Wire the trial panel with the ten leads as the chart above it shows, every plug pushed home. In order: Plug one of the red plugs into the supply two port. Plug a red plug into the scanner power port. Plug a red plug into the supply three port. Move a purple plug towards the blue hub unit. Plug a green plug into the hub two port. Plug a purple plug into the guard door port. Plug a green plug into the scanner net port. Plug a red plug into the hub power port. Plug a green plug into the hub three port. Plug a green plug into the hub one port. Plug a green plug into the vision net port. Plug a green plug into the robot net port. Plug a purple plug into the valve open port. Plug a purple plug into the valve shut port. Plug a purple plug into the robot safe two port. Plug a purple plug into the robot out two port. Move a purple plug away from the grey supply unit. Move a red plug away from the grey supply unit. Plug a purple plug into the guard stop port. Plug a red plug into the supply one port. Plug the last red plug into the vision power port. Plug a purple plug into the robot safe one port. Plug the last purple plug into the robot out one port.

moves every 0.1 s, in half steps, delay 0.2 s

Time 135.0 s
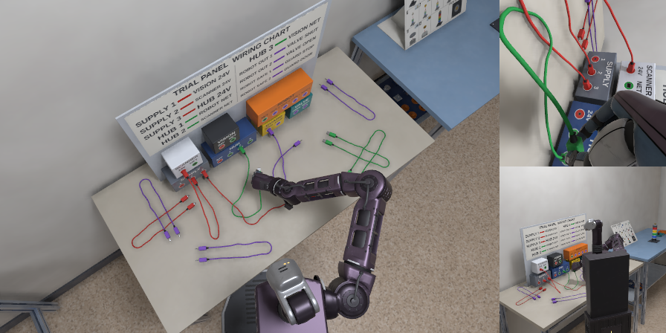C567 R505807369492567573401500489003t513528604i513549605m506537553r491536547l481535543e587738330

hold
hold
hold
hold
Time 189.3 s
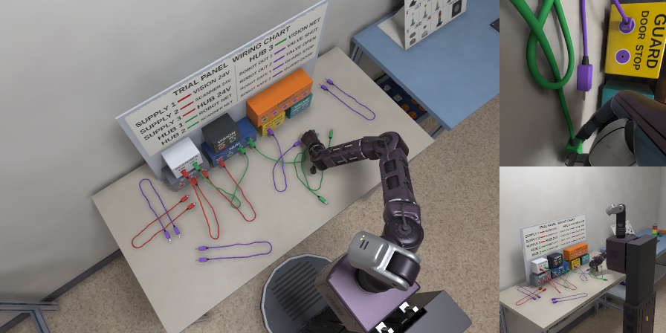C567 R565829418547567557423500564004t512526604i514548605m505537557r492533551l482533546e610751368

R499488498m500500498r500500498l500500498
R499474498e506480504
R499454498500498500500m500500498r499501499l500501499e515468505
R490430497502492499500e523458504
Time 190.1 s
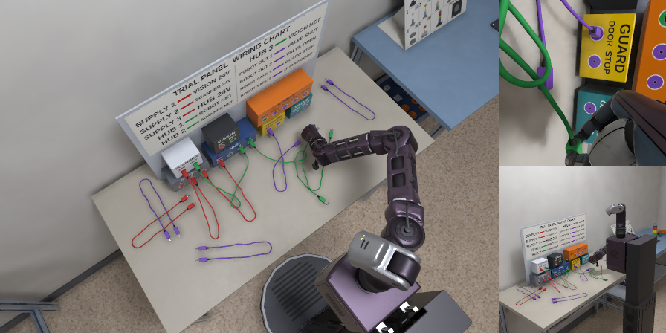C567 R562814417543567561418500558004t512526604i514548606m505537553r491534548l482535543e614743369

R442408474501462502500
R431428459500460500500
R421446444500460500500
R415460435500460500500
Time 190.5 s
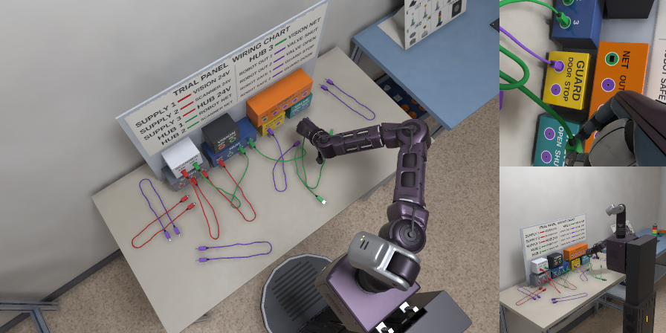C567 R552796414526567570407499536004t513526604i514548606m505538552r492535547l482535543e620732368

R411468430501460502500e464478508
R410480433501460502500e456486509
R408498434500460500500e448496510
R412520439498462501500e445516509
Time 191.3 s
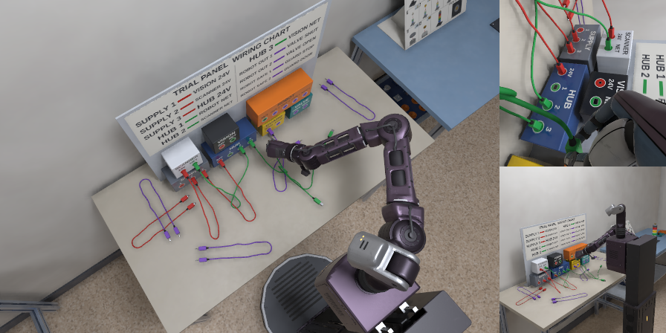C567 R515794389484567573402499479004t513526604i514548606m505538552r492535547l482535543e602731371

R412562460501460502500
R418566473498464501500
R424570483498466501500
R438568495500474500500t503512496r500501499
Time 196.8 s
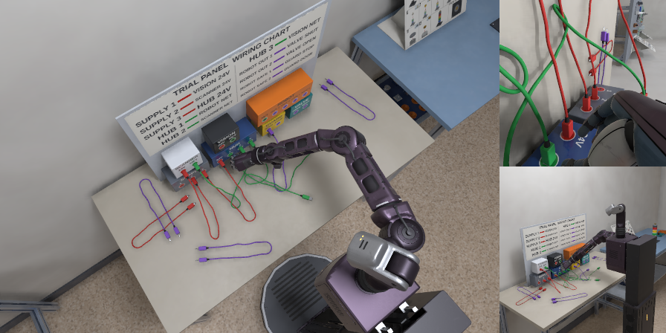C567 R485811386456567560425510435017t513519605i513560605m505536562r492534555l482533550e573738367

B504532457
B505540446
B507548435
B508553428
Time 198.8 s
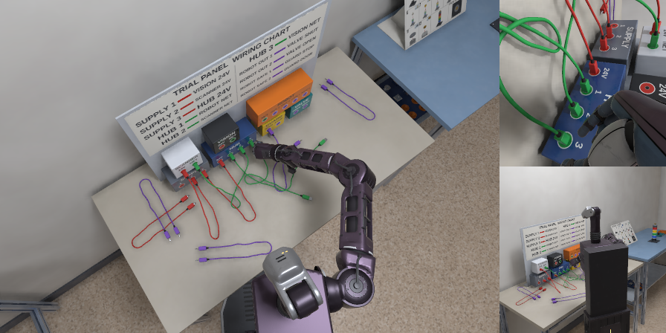C567 R509811399492567574402510480017t513519605i513560605m505536562r492534555l482533550e576738338

R506498489495510504500
R516498481490520508500
R522496474486528512500
R525496470483532516500
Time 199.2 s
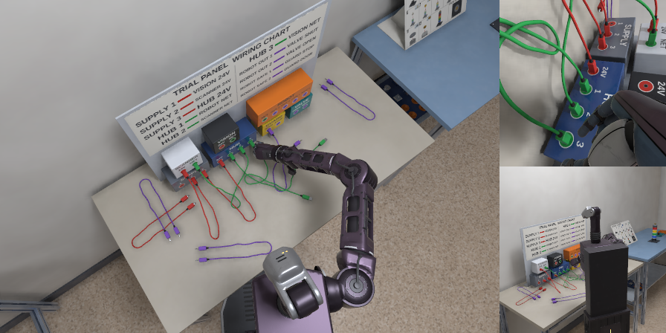C567 R510811398494569573401507485017t513519605i513560605m505536562r492534555l482533550e577738338

R527496470483534518500
R527496470483534518500
R528498469483534518500
R528496469483534516500
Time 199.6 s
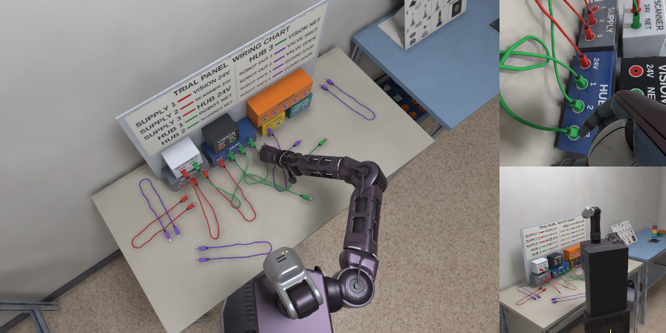C567 R516811392501576565400496506017t513519605i513560605m505536562r492534555l482533550e584737337

R528498469483534516500
R527496470483534518500
R528498469484536519500
R528498469484536519500
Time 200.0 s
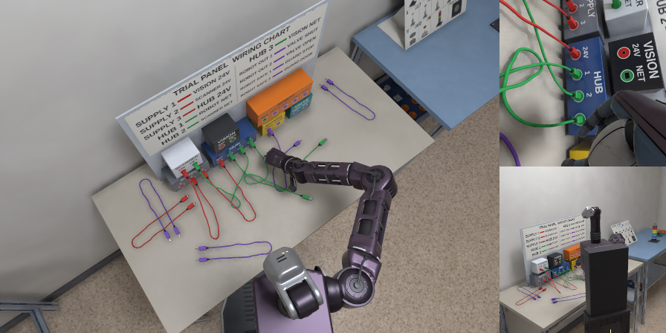C567 R522810386506584555405487530017t513519605i513560605m505536562r492534555l482533550e592739334

R529498471485534517500e533514480
R529500471485534517500e531508481
R529498471486534519500
R528498469486534519500
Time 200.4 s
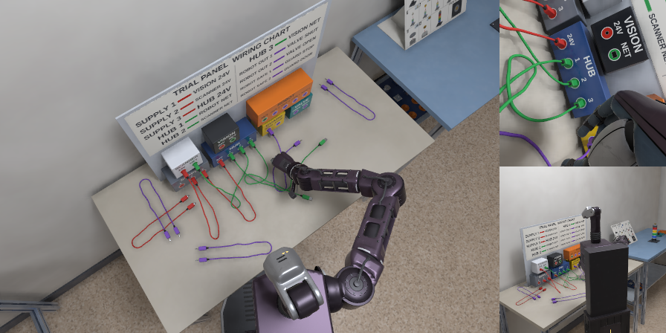C567 R528810380507590544418481553017t513519605i513560605m505536562r492534555l482533550e599742330

R528498469486534519500
R529498471486534519500
R529500471486534519500
R530500468487534521500
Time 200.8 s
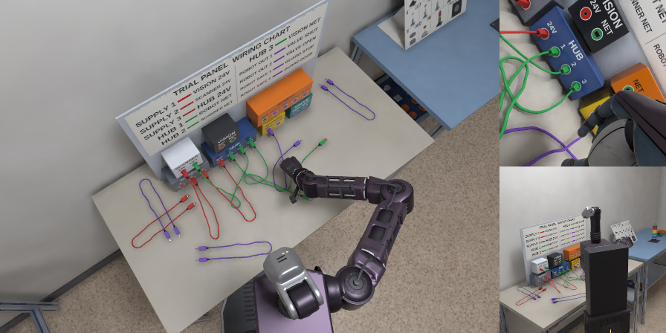C567 R535810374503595532438477575017t513519605i513560605m505536562r492534555l482533550e607745324

R530498468487534521500
R531498470487534521500
R531500470487534521500e526504474
R529502471487534521500
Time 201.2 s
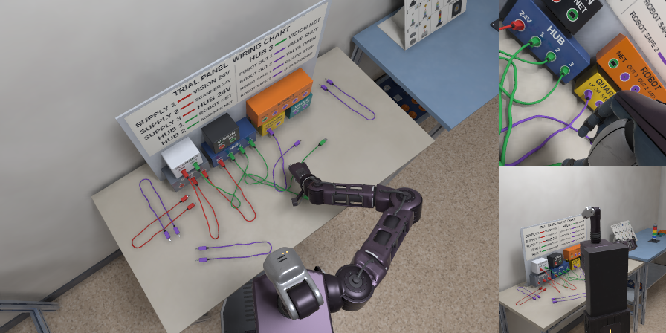C567 R540810368497597524457477587017t513519605i513560605m505536562r492534555l482533550e612748320

R528504469487534521500
R528508469489534520500
R531510470489534520500
R531514470489536522500
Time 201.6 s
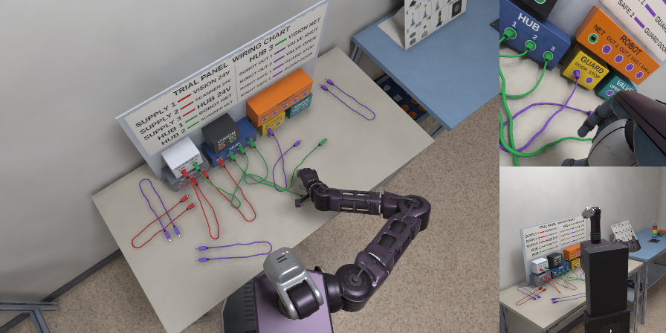C567 R547811362487598516485482597017t513519605i513560605m505536562r492534555l482533550e618749313

R529514471489536522500
R527516472489534522500
R527516472489534522500
R529516471489534522500
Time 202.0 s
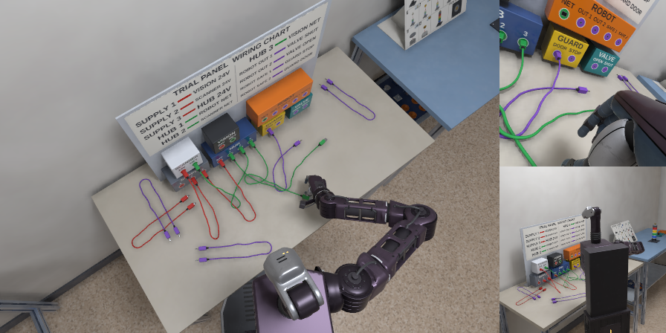C567 R552813357477596514508488599017t513519605i513560605m505536562r492534555l482533550e621751309

R527514472490532519500e516498476
R519512477493524514500
R512508487495516509500
R505504491498508505500
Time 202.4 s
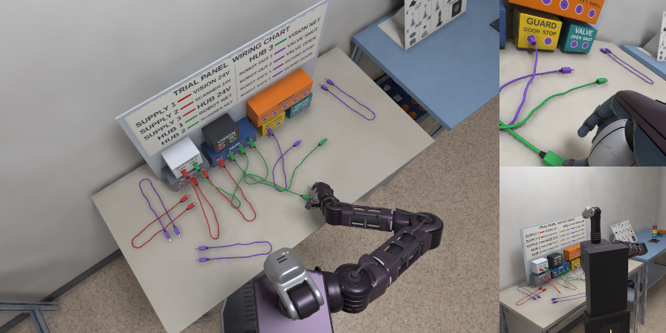C567 R558816352467593513530497595017t513519605i513560605m505536562r492534555l482533550e625753303

R501500497
hold
hold
hold
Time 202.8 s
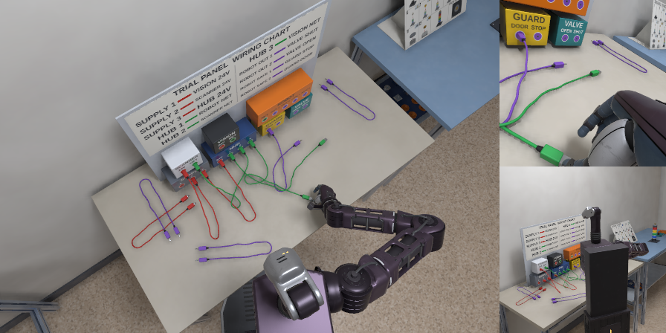C567 R559817350465593514535500594017t513519605i513560605m505536562r492534555l482533550e626752301

hold
hold
R497500499
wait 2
R493510503
R483520507
R474534511
R469540513500498500500
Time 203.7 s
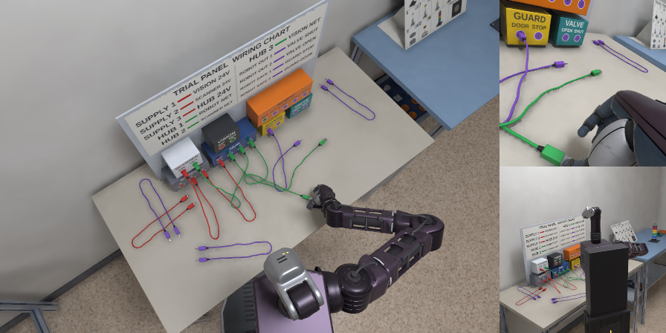C567 R558818351465593514535500594017t513519605i513560605m505536562r492534555l482533550e625753302

R474542511
R483536507
R493526503
R497514499
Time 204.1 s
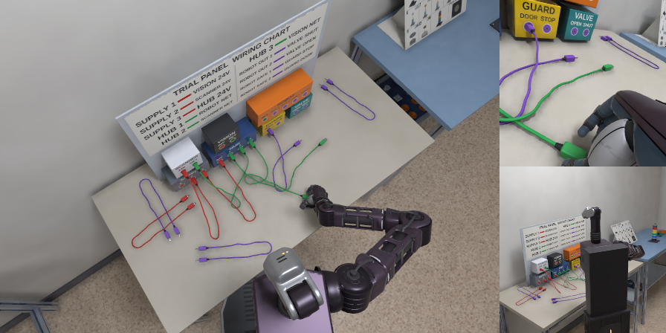C567 R553827353464592513534500594017t513519605i513560605m505536562r492534555l482533550e620760306

R497506499
hold
hold
Rt500506500i500497501
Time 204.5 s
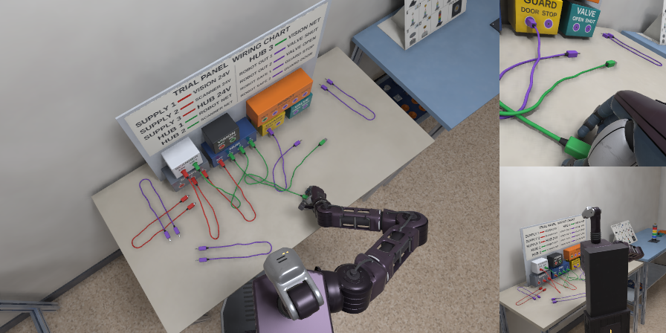C567 R553829353464592513534500594017t513519605i513560605m505536562r492534555l482533550e619761306

hold
Rt500506500i500496500
Rt499505500i500494500
Rt499505500i500494500
Rt499505500i500494500
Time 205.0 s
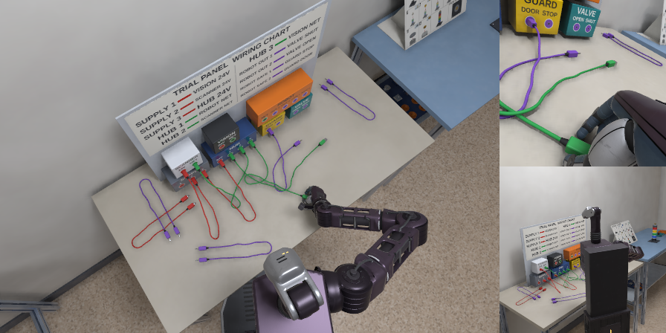C567 R553829353464592513534500594010t513524605i513557606m505536562r492534555l482533550e619761306

Rt500506500i501493500
Rt500503499i500496499
Rt500508497i501492497m500500499r500500499l500500499
Rt501512495i502488495m500500497r500500497l501500498
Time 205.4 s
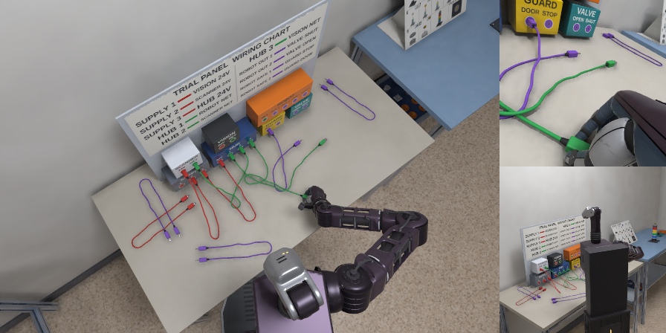C567 R553829353464592513534500594003t513528606i513551607m505536562r492534555l482533550e619761306

Rt501510497i502491497
Rt501506498i501495498m500500497r500500498l501500498
Rm500500497r500500498l500500498
Rr500500498
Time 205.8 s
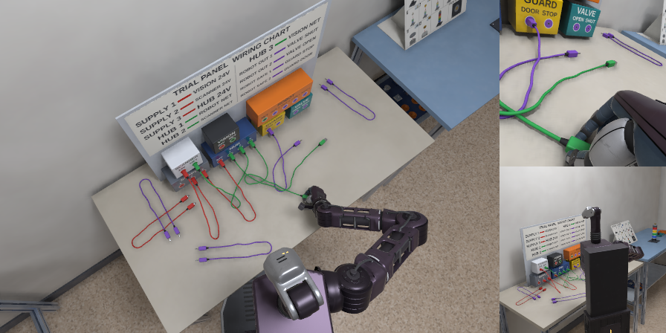C567 R553829353464592513534500594002t513529605i514551606m505536560r492534553l483533548e619761306

Rt500506498m500500498
hold
R499500498499496498500
R497498499500490494500r500501499l500501499
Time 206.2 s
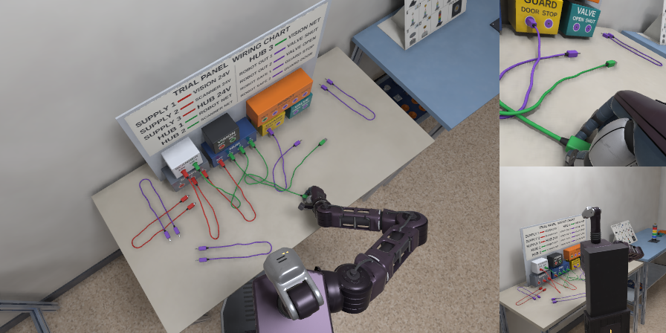C567 R553829353464592513534500594003t513528604i513551605m505537557r492534551l482533547e619761306

R498498501499480487500
R496498502497472482500
R496498502497468477500e496478517
R494498502497466477500
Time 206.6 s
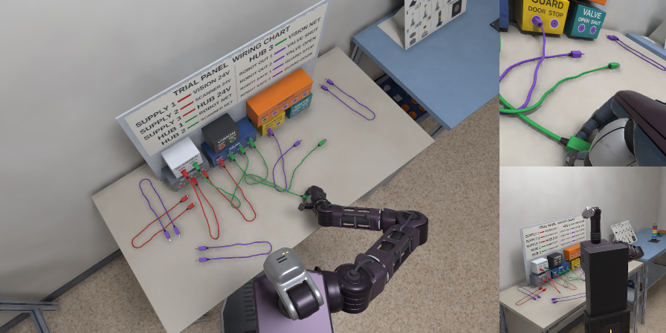C567 R553829353467594511528499596003t513529604i513551605m505537557r492535550l482533546e619760307

R494498502497466477500
R496498502497466477500
R496498500497466477500
R496500500499466477500
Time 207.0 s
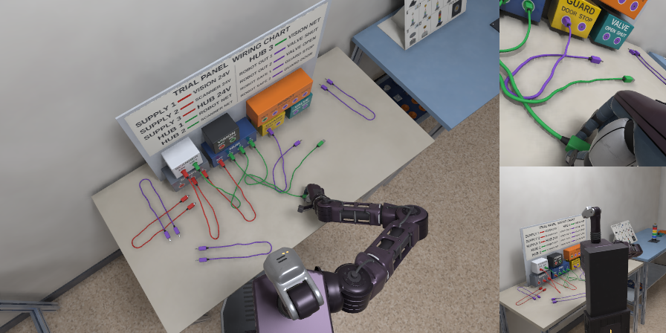C567 R553829353482598502503498600002t513529604i513551605m505537557r492535550l482534546e618755311

R495500498502466478500
R495500498506466478500e492484516
R495500498509466479500
R495498498509464479500
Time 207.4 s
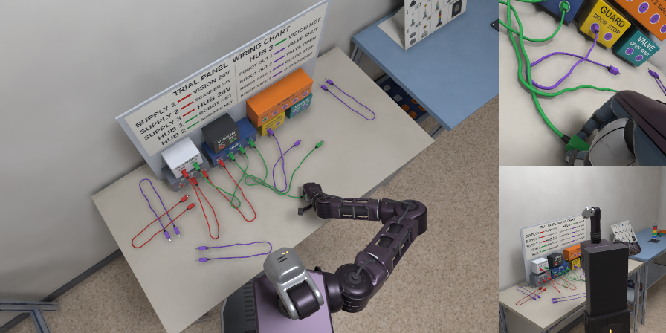C567 R553829353495600500483499598002t513529604i513551605m505537557r492535550l482534546e616753313

R495500498506464478500
R497500497506466478500
R497500497509466479500
R497500497511466480500
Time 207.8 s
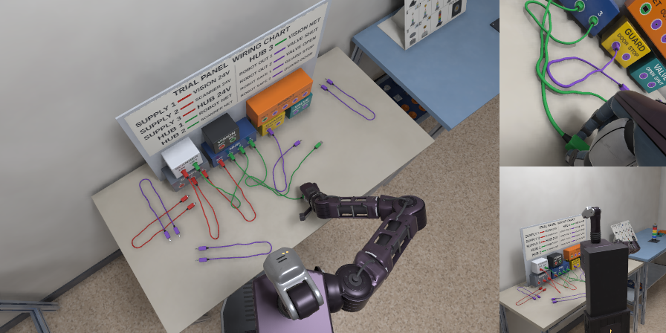C567 R552829353509599506459498591002t513529604i513551605m505537557r492535550l482534546e615751316

R496500495512466482500
R496500495515466483500
R498502494515466485500
R498502496517466484500e502496499
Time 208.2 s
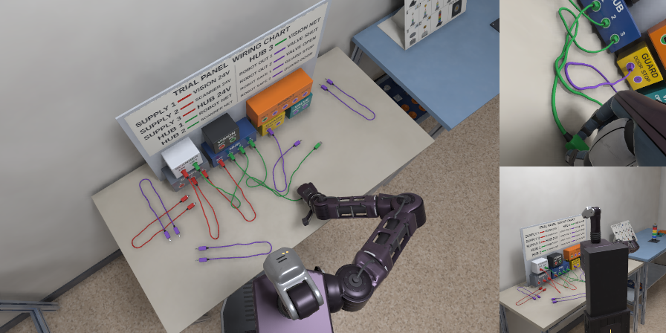C567 R552829353520597516439499580002t513529604i513551605m505537557r492535550l482534546e614750317

R498502494517466484500
R498500494517466484500
R498502494515466485500e512506487
R500502496516466487500
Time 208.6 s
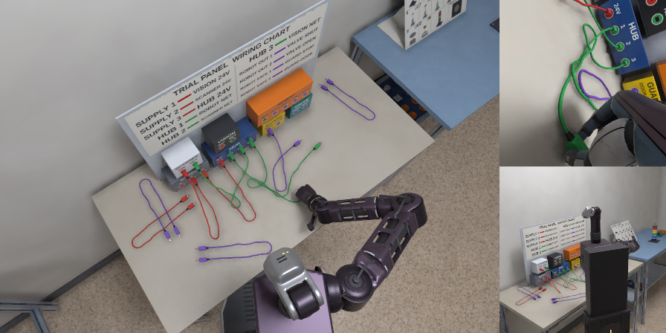C567 R552829353524591534421498561002t513529604i513552605m505537557r492535550l482534546e615749317

R500502496520466490500
R500502496522466491500
R500502496521464494500
R502502495521464494500
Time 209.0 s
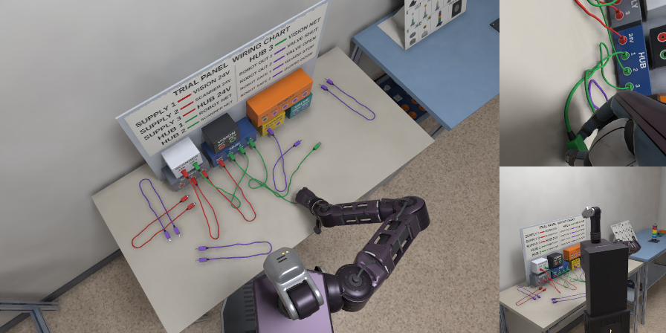C567 R552829353523585548410499544002t513529604i513552605m505537557r492535550l482534546e616750314

R502502495522466495500t499506499i501492498
R503502497522466495500t499505499i501493498
R501502497519468494500t499506498i501491498m500501499
R501502497516474496500t500508497i502490497r499500499l500501499
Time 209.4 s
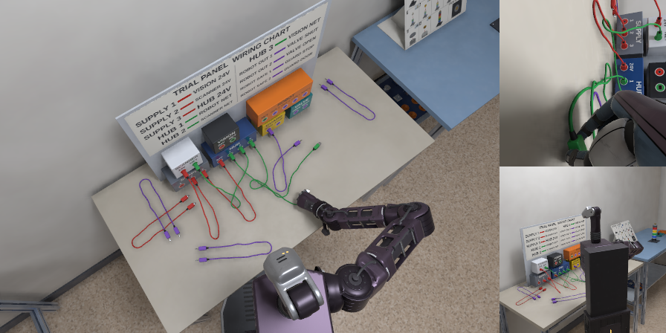C567 R552829353513575564402498521003t513529604i513552605m505537557r492535550l482534546e620752310

R499502498512484497500t500505498i501493498
R499500498506492498500t500506499i501493498
hold
hold
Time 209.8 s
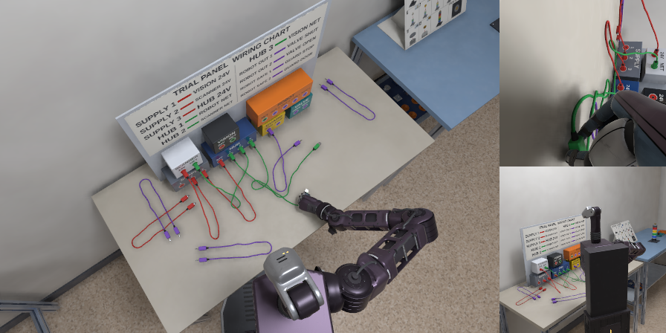C567 R553829353502567574400500503003t513529604i513551606m506538556r491535549l482534545e622753306

hold
hold
hold
hold
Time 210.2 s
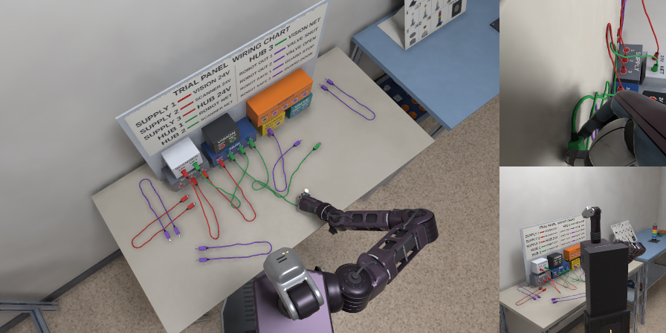C567 R553829353502567574400500502003t513528605i513551606m506538556r491535549l482535545e622753306

hold
hold
hold
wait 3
R497494499
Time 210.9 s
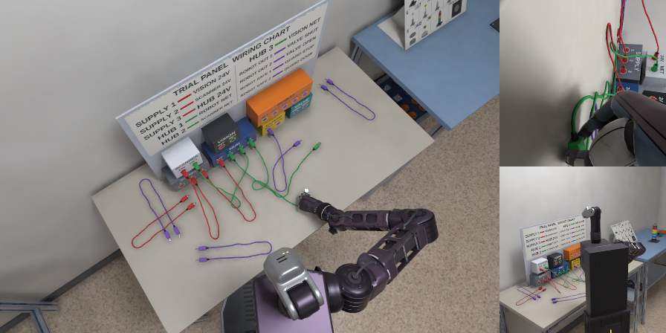C567 R553829353502567574400500502003t513528605i513551606m506538556r491535549l482535545e622753306

R497484499t499508497i501491497
R496462502500498500500m500500499
R493442503500496500500i502490497r500501499l500500499
R479422506498488501500m500500499
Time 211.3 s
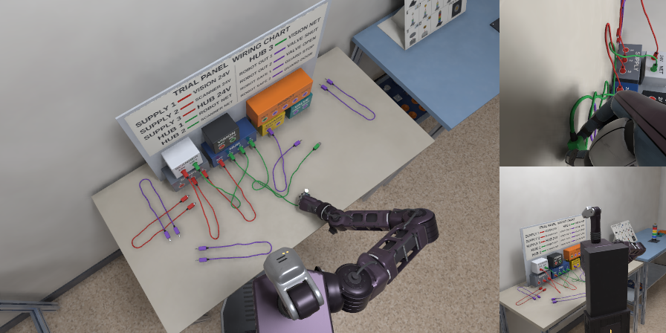C567 R553827353502567574400500502003t513529605i513551605m506538556r491535549l482535545e623751306

R464410513494480500500
R447402519492470501500t501510497m500500499r500500499
R436404524489464500500
R426412530489462500500t502510497m500500499
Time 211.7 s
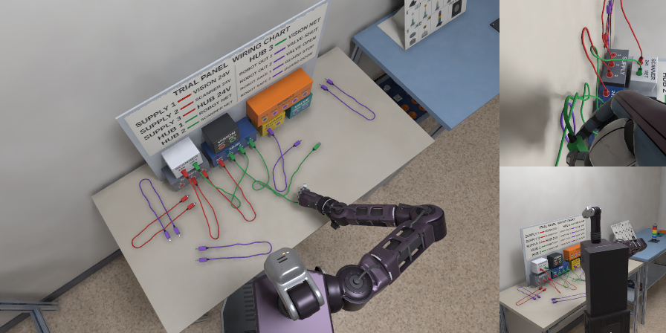C567 R548812354495569572400500493003t511528604i514551605m506538554r491536548l481535544e623739309

R418424538488462498500t502512496i501489496l500500499
R410434543488462498500t502509498i500492498r500501499
R404442546490462497500
R400450547490462497500t503509498
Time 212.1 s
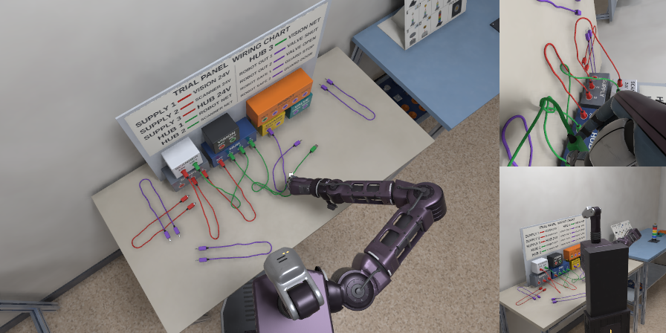C567 R535798359479573565404499471003t511529604i514551605m506538554r491535548l481535543e615725319

R402458551490462497500i502490496e398472552
R403470559490464496500t503511496i502488495e391498551
R405484563491464495500t502514495i502487495e384522549
R408498566493466494500t502516494i502486495e377538544
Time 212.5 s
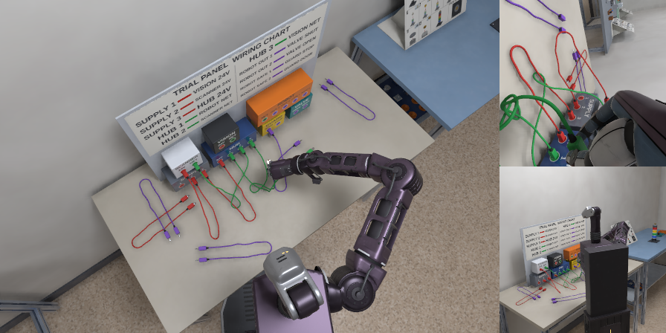C567 R516788368465578552415498447003t512529605i513551606m506538553r491536547l481535543e595714330

R417512562494470496500t503518493i503485494m500500499
R438526549497482497500t503519493i503483493l501501500
R459536536500490500500e434570512
R478534524e465562505
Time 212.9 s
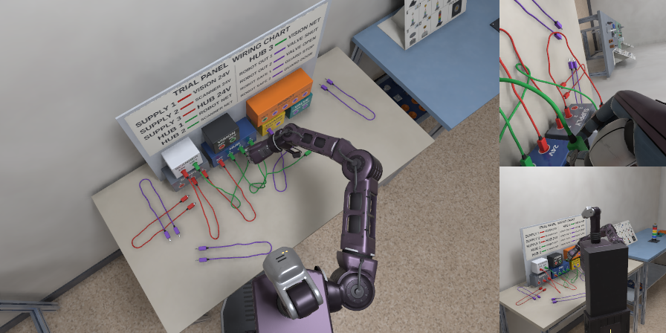C567 R498787380458582538429497429002t512529604i513550605m506538553r491536547l481535543e572721339

R491528515t504518493e480548499
R497514508500502500500e489522500
R498504501t503513496i502488496e497506499
Rt502508498i501493498
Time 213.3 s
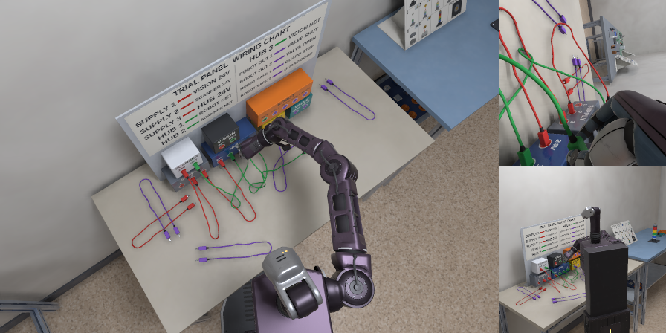C567 R492793386456582536433496426002t512529604i513550605m506538552r491536547l482535543e562733340

R499498498502500499500
Rm500500501
hold
R497498499
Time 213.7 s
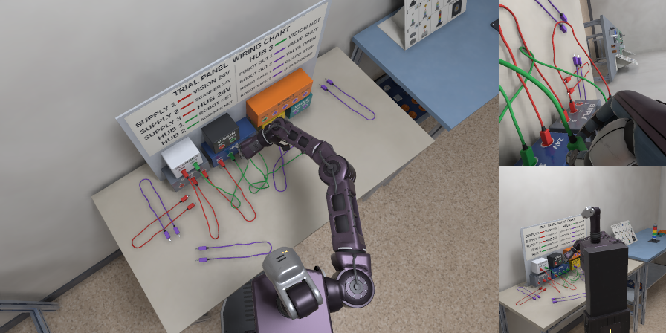C567 R492794386456582536433497426003t512528605i513551605m506538552r491536547l482535543e561733340

hold
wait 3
Rt503510497
hold
hold
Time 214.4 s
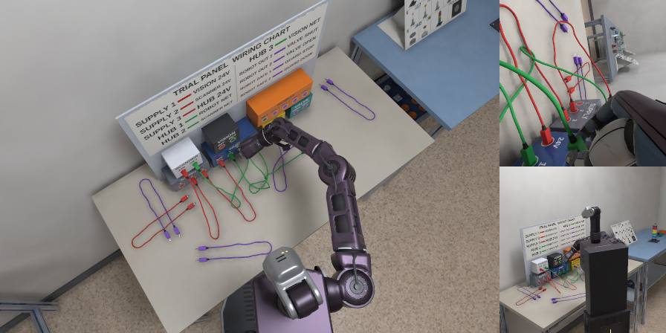C567 R492794386456582536433497426003t512528605i513551605m506537553r491536547l482535543e561733340

R498500496
R496500491 B502499500
R494498485 B506497500
R492498481 B509496500
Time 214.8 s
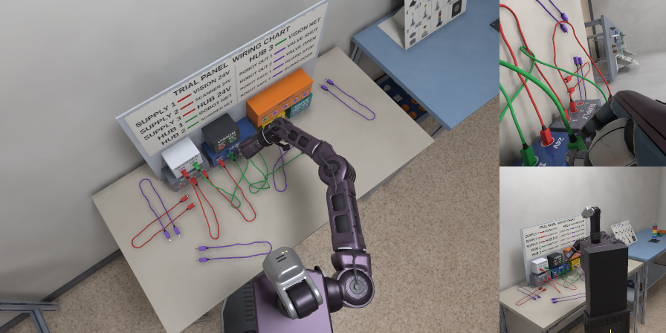C567 R492794386456582536433497426003t513528605i513551605m506537553r491536547l482535543e561733340

R494500479 B511496500
R491500471 B512495500
R487498469 B513494500
R489498468 B513494500
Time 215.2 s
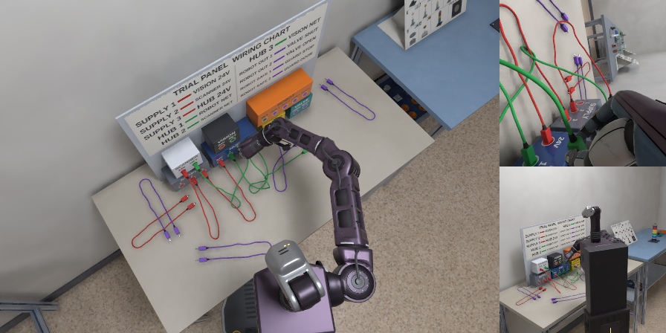C567 R492794387456582536433497426003t513528605i513551605m506537553r491536547l482535543e564732343

R492498469 B513495500
R491498471 B511495500
R490500480 B509496500
R493500483 B506497500
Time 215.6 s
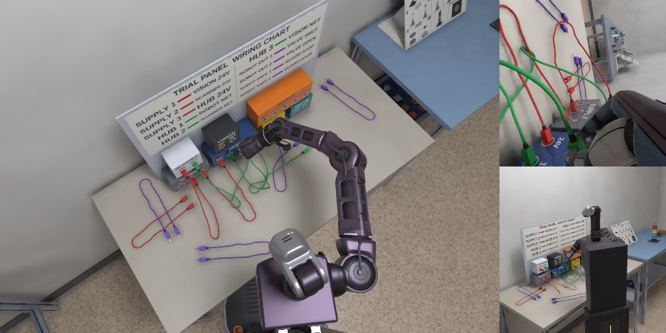C567 R492794387456582536433497426003t513528605i513551605m506537553r491536547l482535543e568729349

R495498489
hold
hold
hold
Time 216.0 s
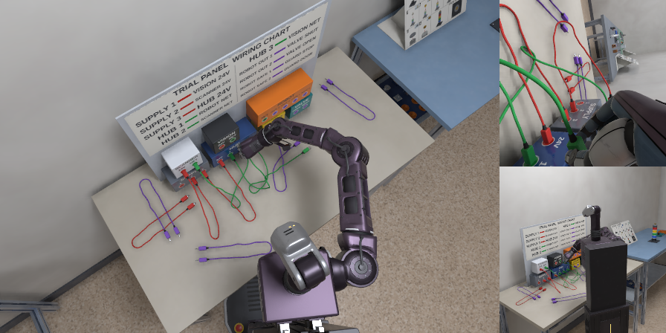C567 R492794386456582536433497426003t513528605i513551605m506537553r491536547l482535543e570728352

hold
hold
hold
hold
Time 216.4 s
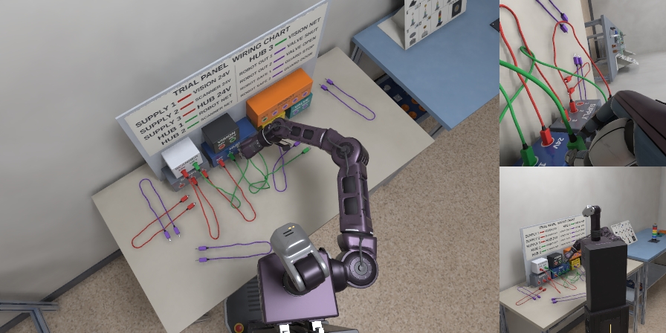C567 R492794386456582536433497426003t513528605i513551605m506537553r491536547l482535543e570728351

R491498506496506495500t501510497i501491497
R484496513490512491500t501511496i501490497e471504503
R478496520486516486500e463506500
R477498522486516486500i502490497m500500499e457512500
R479498522e457512500
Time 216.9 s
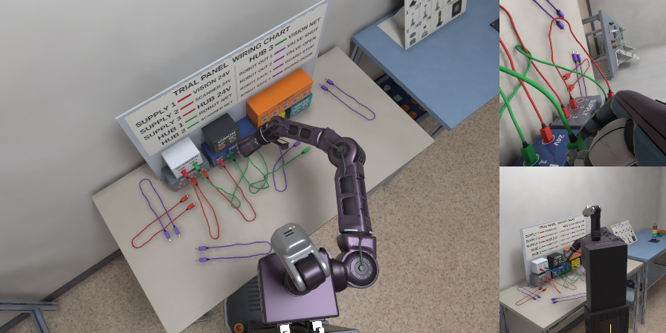C567 R490794388461585534429496430002t513529604i513551605m506537553r491536547l482535543e568728352

R482498518498502496500e467514498
R488498513501498497500
R491498510501496497500
R493498505
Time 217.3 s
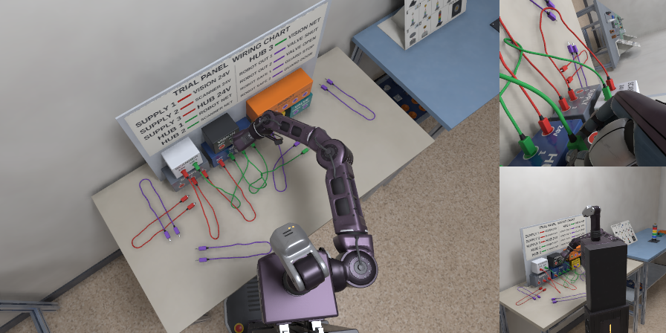C567 R487794393468589532426497433002t513529604i514551606m506537552r491536547l482535543e559731351

Rt501511497i501488496
R496500500503500501500t500513496i501486495
Rt500516495i502484494
Rt500519493i503482493
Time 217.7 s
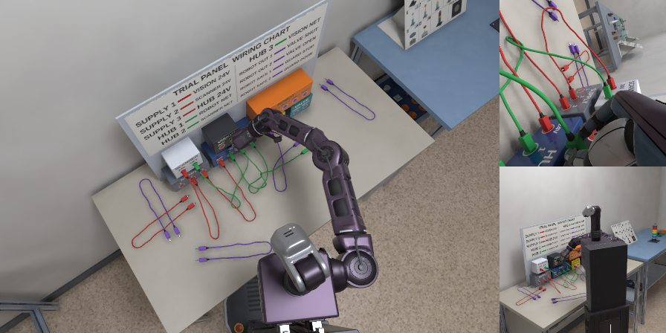C567 R486794393468589532427498432002t514529604i513550605m506537552r491536547l482535543e557732351

Rt501520492i504480492
Rt501522490i504478490
R497498499
hold
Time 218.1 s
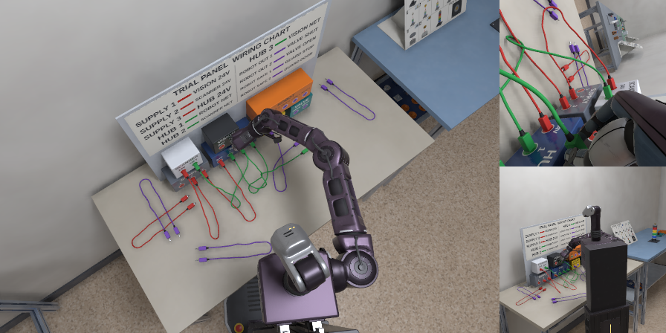C567 R486794393467589532427498432002t514530604i513550605m506537552r491536547l482535543e557732351

hold
hold
hold
R501500493500502500500
